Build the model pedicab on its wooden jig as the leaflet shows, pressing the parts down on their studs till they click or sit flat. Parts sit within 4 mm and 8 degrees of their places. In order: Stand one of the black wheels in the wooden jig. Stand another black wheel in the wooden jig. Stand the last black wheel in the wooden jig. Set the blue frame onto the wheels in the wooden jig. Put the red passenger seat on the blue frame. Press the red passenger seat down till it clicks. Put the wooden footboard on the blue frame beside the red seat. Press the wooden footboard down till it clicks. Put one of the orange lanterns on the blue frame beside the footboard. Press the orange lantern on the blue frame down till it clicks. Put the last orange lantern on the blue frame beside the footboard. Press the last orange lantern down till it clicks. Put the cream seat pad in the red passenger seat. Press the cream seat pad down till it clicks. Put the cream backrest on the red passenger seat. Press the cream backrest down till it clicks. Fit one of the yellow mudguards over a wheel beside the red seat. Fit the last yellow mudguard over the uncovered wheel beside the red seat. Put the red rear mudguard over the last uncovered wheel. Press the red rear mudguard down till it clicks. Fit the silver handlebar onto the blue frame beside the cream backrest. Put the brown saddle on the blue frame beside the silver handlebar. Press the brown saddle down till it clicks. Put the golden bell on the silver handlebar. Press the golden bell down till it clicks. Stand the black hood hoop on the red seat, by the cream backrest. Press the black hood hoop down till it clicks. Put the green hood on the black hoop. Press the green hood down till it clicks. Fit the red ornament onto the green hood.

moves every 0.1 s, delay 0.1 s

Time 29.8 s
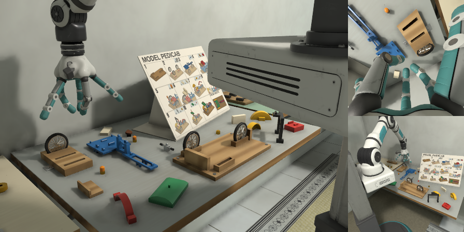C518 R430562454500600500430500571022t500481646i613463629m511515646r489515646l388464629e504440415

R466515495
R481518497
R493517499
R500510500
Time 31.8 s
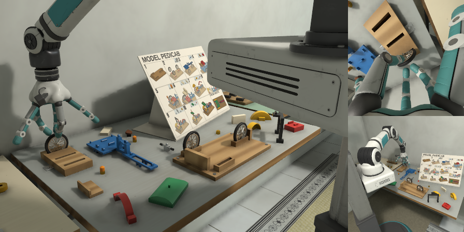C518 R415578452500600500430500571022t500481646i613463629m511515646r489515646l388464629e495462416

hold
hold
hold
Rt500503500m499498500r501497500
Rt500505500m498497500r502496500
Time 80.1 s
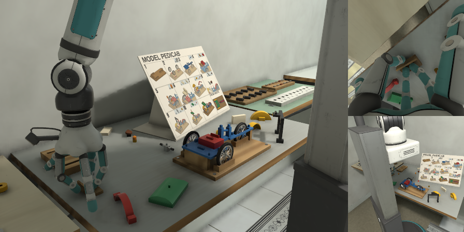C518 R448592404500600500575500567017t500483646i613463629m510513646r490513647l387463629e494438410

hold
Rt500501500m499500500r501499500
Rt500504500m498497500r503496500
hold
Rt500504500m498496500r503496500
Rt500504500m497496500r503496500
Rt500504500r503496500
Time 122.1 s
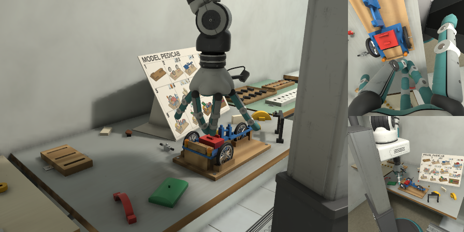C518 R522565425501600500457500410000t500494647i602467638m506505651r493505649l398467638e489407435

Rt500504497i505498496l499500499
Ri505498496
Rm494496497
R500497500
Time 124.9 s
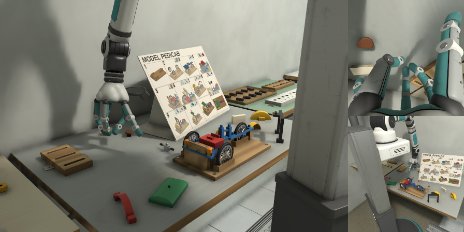C518 R450585470492597477424479439013t500485647i607466635m509512647r491511647l388464629e495433459

R501499500l500500501
R502502505
R502506509
R502508507l499500499
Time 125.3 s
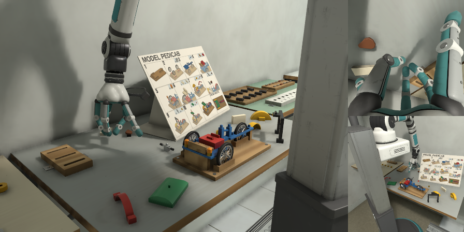C518 R450585472491597477424479439013t500485647i607466635m509512647r491511647l388464630e495433459

R502508502
R501507500l498499498
R501506499
R501505499
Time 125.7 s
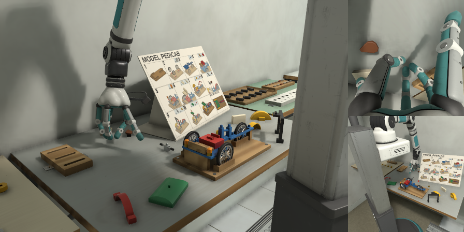C518 R451589473492597477424479439013t500485647i607466635m509512647r491511647l388464630e496438460

R501506499l500500499
Rl499500499
hold
Rl502500502
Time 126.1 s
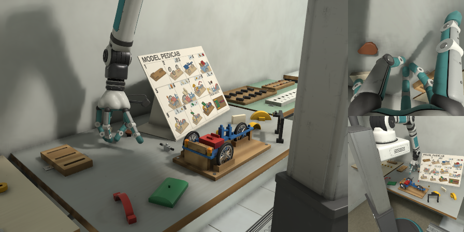C518 R450591473491597478424479439013t500485647i607466635m509512647r491511647l385463627e496440460

Rl503501503
Rl504501504
R502501499l505501504
R502502498l505501504
R502501493l505501505
R502501486l505500504
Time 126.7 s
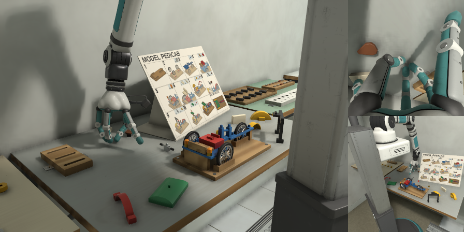C518 R450592473491597479424479439013t500485647i607466635m509512647r491511647l385463626e496440460

R501500479
R501500474l508502507
R502501472l508502507
R502501472l508503507
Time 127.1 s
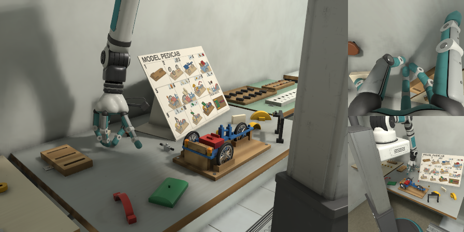C518 R450592464491597480424480439013t500485647i607466635m509512647r491511647l387463629e493438456

R502501475l508503507
R503502480l508503506
R503502487l502500501
R502501493l501500500
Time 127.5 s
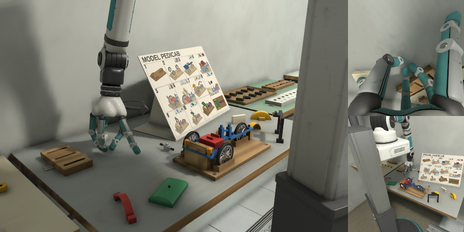C518 R450591456490598481424480439013t500485647i607466635m509512647r491511647l390465632e490436451

R502496497l501499499
R503490498l501499499
R502485499l499499498
R501482499l496499495
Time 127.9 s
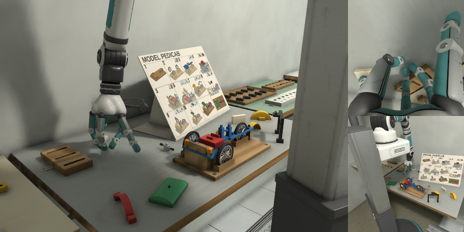C518 R450589455491597479424480439013t500485647i607466635m509512647r491511647l394465635e490434451

R501487500l494499494
hold
hold
hold
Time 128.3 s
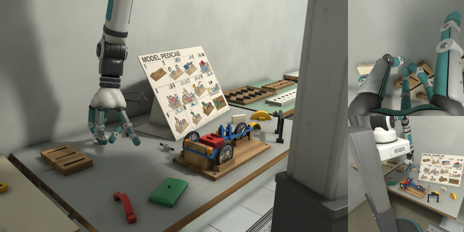C518 R450585455491597478424479439013t500485647i607466635m509512647r491511647l392465634e490430451

R501490500500509498500t500499500m501502500r499502500
R501482501500518496500t500495500m503504500r497505500
R500481503500526494500t500492500m505507500r495507500
R499485505500531492500t500490500m506509500r494509500
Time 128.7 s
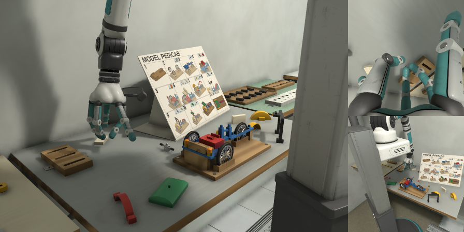C518 R450580456492597479413482454019t500482646i607466635m510514647r490514647l392465633e491426451

R498489508501534492500t500489500m507510500r493510500
R497492511501534493500t500489500m507510500r493510500
R497495513501534493500t500489500m507510500r493510500
R497496514501535493500t500489500m507510500r493510500
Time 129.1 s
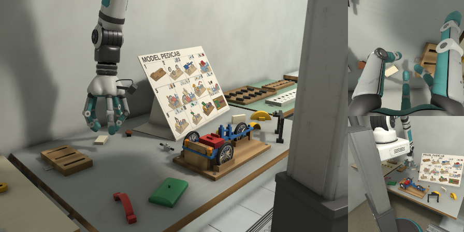C518 R449576460493598484400494502045t500469646i607466635m518525646r482525646l392465633e491422450

R497497513501535494500t500489500m507509500r493509500
R496498513501535495500t500493500
R497500513501535495500
R497501513501535495500
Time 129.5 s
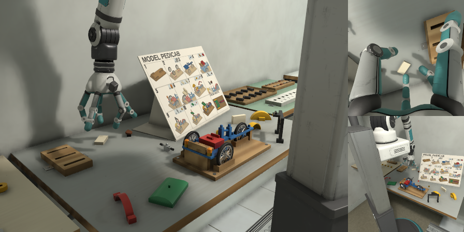C518 R447576466495599488414502552069t500457647i607466635m525534646r475534646l392465633e491423451

R497501513502535495500
R496501514502535496500
R497503513502535496500
R497505512502535497500
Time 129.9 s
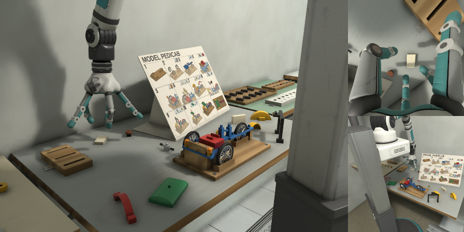C518 R445577472497600492452505588071t500457647i607466635m526535646r474535647l392465633e492425452

R497506511503535497500
R497507510503535498500
R498510507503535498500
R499512506502534498500
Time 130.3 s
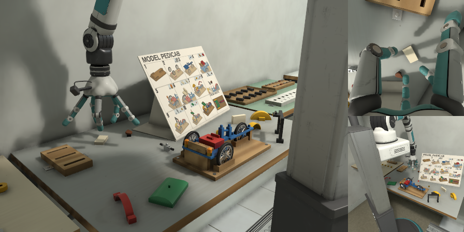C518 R443580477499600497503503600071t500457647i607466635m526535646r474535647l392465633e491430453

R500514503502527499500
R501514501502518500500
R501509499501509500500
hold
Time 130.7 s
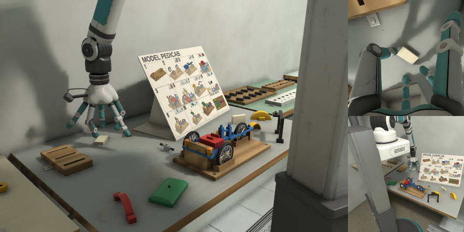C518 R443587479500600500538500593071t500457647i607466635m526535646r474535646l392465633e491437453

hold
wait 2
R503503500
R503508500
R503511499
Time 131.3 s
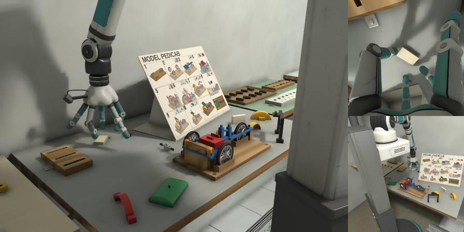C518 R443588479500600500538500592071t500457647i607466635m526535646r474535646l392465633e491438453

R502512499
R501510500
R501506500
hold
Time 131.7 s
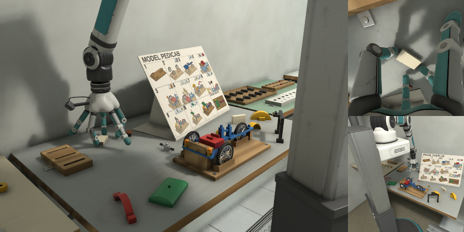C518 R443593479500600500538500592071t500457647i607466635m526535646r474535646l392465633e491444453

hold
R501499499
hold
Rt500502500i506498494m499499500r501499500
Rt500505500m497496500r503496500
Rt500508500m495493500r505493500
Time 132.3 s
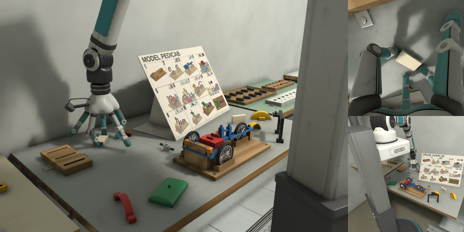C518 R443594479500600500538500592069t500458647i607465634m525535646r475535646l392465633e491444453

Rt500505500m497496500r503496500
Rt500505500m497496500r503496500
Rt500501500m499499500r501500500
Rt500504499i504499497m497497499r502498499l497499497
Rt500507497i500499500m496494498r503496498l500499500
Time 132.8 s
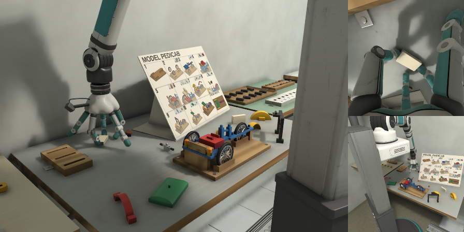C518 R443594479500600500538500592057t500464647i608465633m522530647r479529646l392465633e491444453

Ri496501503r503495498l503501503
Rt500507498i493502506m496492498r503496499l505501504
Ri494502505l505502504
Ri494502505m496492497l505502504
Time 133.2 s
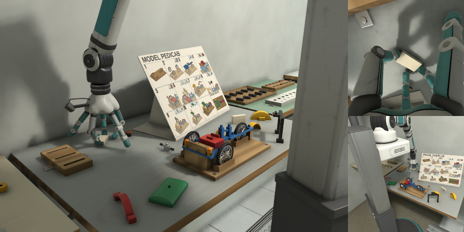C518 R443594479500600500538500592052t500466646i605466636m521530647r482525645l395466637e491444453

Rr501499500
R502497500
R503486499500498500500
R506474497500496500500
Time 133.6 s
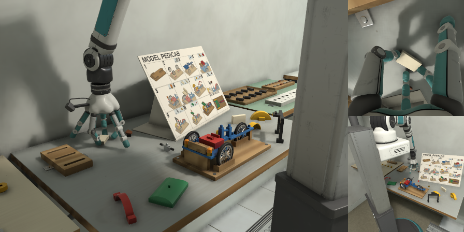C518 R444593479500600500538500592051t500466646i600467640m521530646r483523645l399467639e491444453

R517468492501493500500
R530469487501490500500
R538473483500488500500
R543477481499488500500
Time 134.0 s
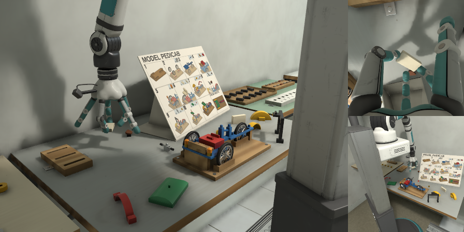C518 R452580475500600501526499596050t500466646i600467640m521530646r483523645l399467640e491428453

R545481480500488500500
R546483480500488499500
R546485480500487499500
R546485480499487500500
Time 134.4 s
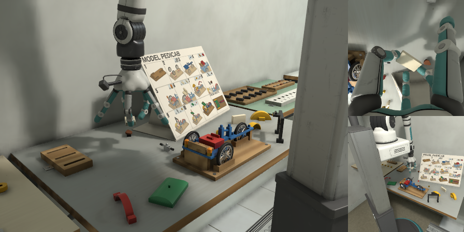C518 R471572466500600501508499600050t500466646i600467640m521530646r483523645l399467640e495413452

R547486479499488500500
R547488479500488500500
R547489479500488499500
R547490479500488499500m497491498l501500501
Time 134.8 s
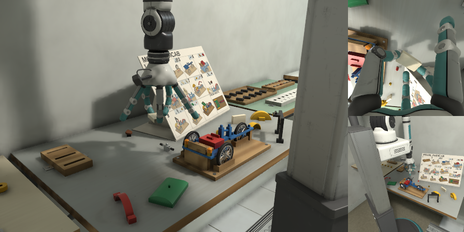C518 R491567457499600501489499599050t500466646i600467640m521530646r483523645l399467640e498403453

R548491480500487499500
R548493479501487499500
R547496479501488500500
R545500480501489499500
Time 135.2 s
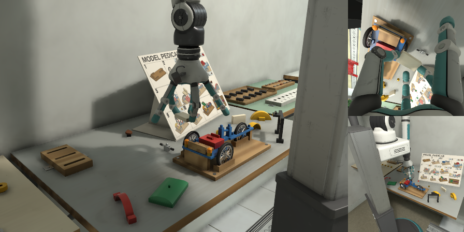C518 R511564448500600501470499595051t500466646i600467640m521530647r483523645l401468640e501400454

R537508484500490499500
R527516488500491499500
R514519493
R505518498500498500500
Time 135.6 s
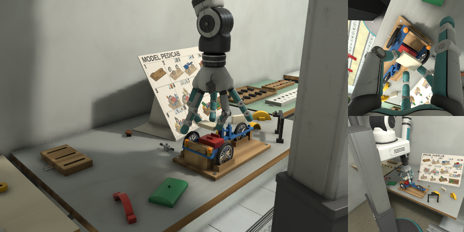C518 R526568442501600502457499590051t500466646i600467640m521530647r483523645l401468640e500407458

R502511500
hold
hold
hold
R501500500500500501500
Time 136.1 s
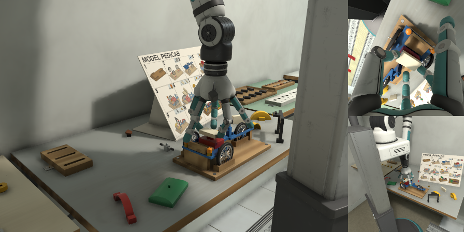C518 R526572442501600502456499590051t500466646i600467640m521530647r483523645l401468640e499413460

R501501501499500502500
R501503501
R502505500
R502505499
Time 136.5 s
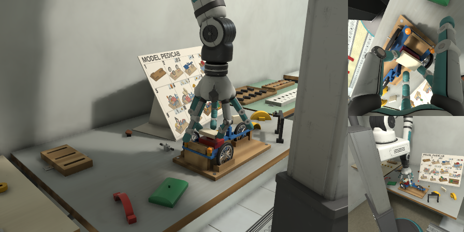C518 R526573442499600501456499590051t500466646i600467640m521530647r483523645l401468640e500414462

R501504499
R501502500
hold
hold
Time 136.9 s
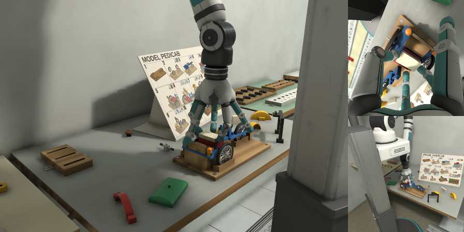C518 R526575442499600501456499590051t500466646i600467640m521530647r483523645l401468640e500417462

hold
Rt500503499m498495499
Rt500501500m500499500
Rt500499500m500501500r500501500
Rm500501500r499501500
Rt500499500m501501500r499502500
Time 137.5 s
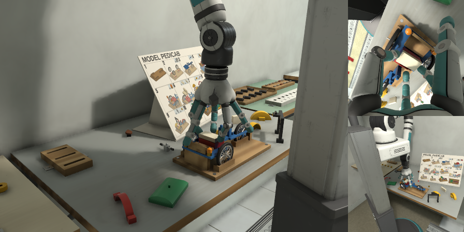C518 R526575442499600501456499590052t500465647i600467640m522531647r483523645l401468640e500417462

Rt500499500r498502500
Rt500495499i501500499m503503499r497504500l499500499
Rt500495500i507498495m502502499r495506501l493498495
Ri510497492m501501499r495506501l492498494
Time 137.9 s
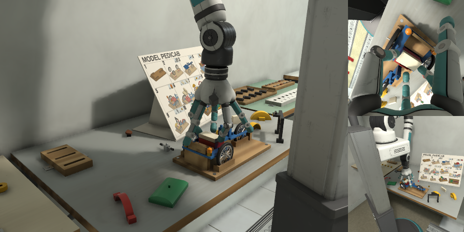C518 R526575442499600501456499590057t500463646i600467640m523533647r482526645l401468640e500417462

Rm500499500r496505502l492497493
R501498499i507498494l493497493
R501496499l493497493
R501493500i503499497l492498493
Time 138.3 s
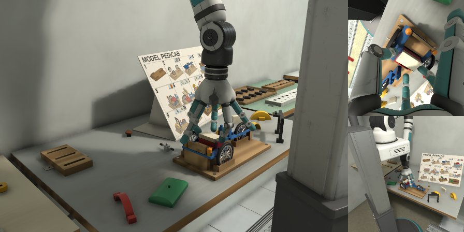C518 R526575442499600501456499590065t500459647i609464632m524533647r477532646l394466635e500416462

R501490500l493498494
R502491499l496499496
hold
Rl499500499
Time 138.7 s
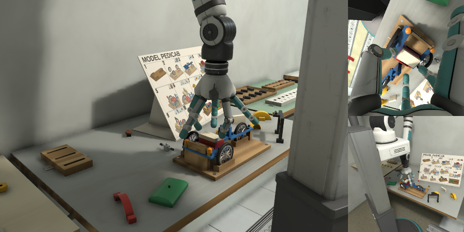C518 R526572442499600501456499590065t500459647i612464630m524533647r476532647l388464630e501413462

R501499500
hold
R499499498t500503500m498497500r502497500
R495499495499500500500t500507500m496494500r504494500
R493499495t500510500m494492500r506492500
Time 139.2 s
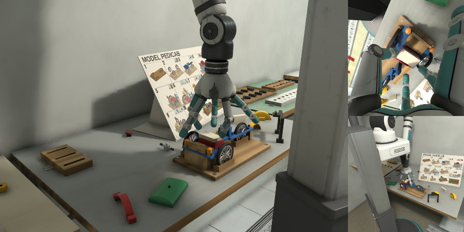C518 R526571442499600501456499590064t500460647i612464629m524532647r477532647l387463629e500412461

Rt500511500m493491500r507491500
Rt500511500m493490500r507490500
Rt500511500m493490500r507490500
Rt500511500m493490500r507491500
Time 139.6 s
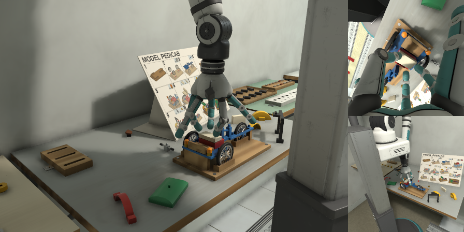C518 R523571441499600500456500590040t500473647i612464629m516523647r484522647l387463629e499412459

Rt500510496i499500501m494492496r506492496l502500502
Rt500501500i501500500m499499499r501498499l501500500
Rt500501501m499498500r501498500
Rt500508496i499500501m495493496r505493496l501500501
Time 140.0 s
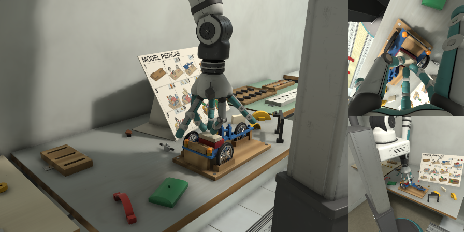C518 R524571441499600500456500590016t500484645i613463629m510513645r491513645l387463629e499412459

Rt500523484i496501504m487482487r513483487l502501501
Rt500499501i501500499m500500501r500501501l497499497
Rt500499501i500500499m499500500r501500500l498500498
Rt500494505i494502505m501505503r499504503l506502505
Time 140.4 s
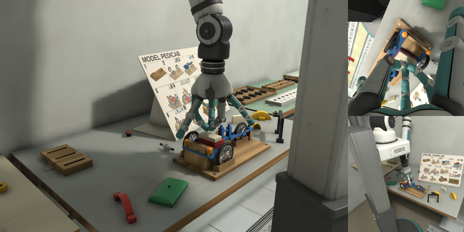C518 R524571441499600500456500590000t500494640i610464631m507506642r494506642l391465632e499412459

Rt500496503i501499499m501503502r499503502l498499498
Rt500494504i503499498m502505503r498505503
hold
R501501500m501502501
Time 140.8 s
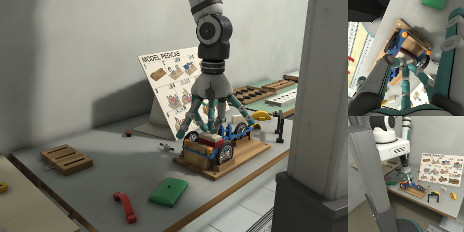C518 R524571441499600500456500590011t500486646i611464631m508511645r492511645l390464631e499412459

R501503500l499500499
R501506499
R502510499
R501513500
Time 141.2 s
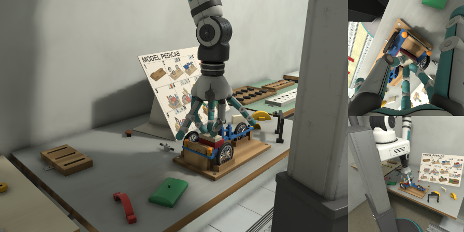C518 R524573441500600500456500590015t500485646i612464630m509513646r491513646l388463629e498413459

R501518500r498501501
R500520501t500497502m502501502
R499519502t500495503m503503503
Rt500499501i499500500m501501501r499501501l502501502
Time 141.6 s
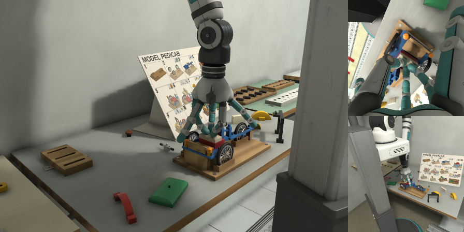C518 R524574440500600500456500590006t500490643i612464630m507509643r493509643l387463629e498415459

Rt500503499i497501503m498498499r502498499l505501504
R499517502t500507496i495502505m496495497r505495497l506502505
R500511502i498501502
R500498501t500498502i500500499m499502502r501502502l500500501
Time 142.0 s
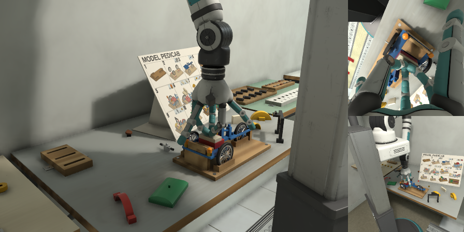C518 R524575440500600500456500590000t500495639i608465634m506505639r494505639l391464632e498416459

R500487501t500489506i505498496m504509506r496509506l496499497
R501481500t500486506m506511505r494511505l495498496
R502478499t500488505m505509504r495509504l497499497
R502477499t500494502l497499497
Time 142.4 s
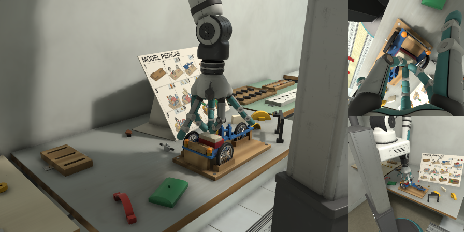C518 R523571441499600500456500590013t500485644i608465634m509512644r491511644l390464632e499411459

R504476505t500498501i504499496
R509475517500501500500
R515480530
R519491540500501500500i503499498
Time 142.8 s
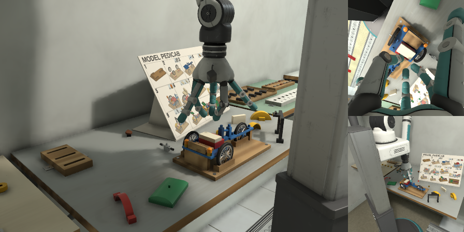C518 R525560444499600500456500590025t500479647i610464632m512516646r488516646l389464631e506399460

R521501545
R521506546500501499500i503499497
R521508545501502499500
R522508544
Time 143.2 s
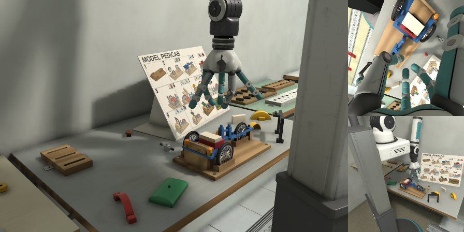C518 R534559463499600499458500591025t500479647i612464630m512516646r488516646l389464631e526396476

R522509544
R521509545500501500500
R521509545500502500500
R521509545
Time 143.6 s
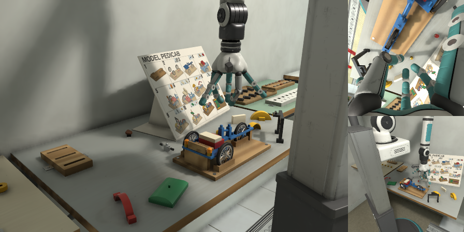C518 R543563483500600500459500591025t500479647i613463629m512516646r488516646l389464631e542399486

R521509545501501500500
R521510544501502500500
R521511544
R520513544
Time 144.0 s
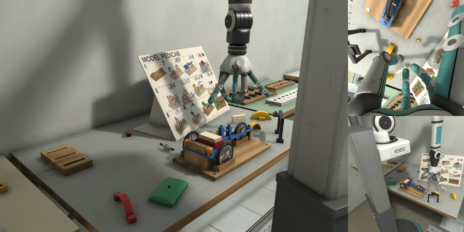C518 R552568502500600500461500592025t500479647i613463629m512516646r488516646l389464631e554404491

R518516540500501500500
R515519530501501500500
R510520520501501500500
R505519509
